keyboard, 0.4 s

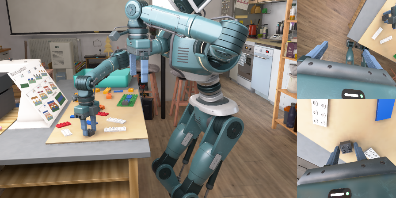R -261 459 1073, 2 100 -1, 48 0 88, 44. L -37 184 895, -1 100 0, -34 -1 94, 110. Base. Camera 487, 0 29 96, 100 2 0

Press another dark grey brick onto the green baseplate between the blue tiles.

R> x39
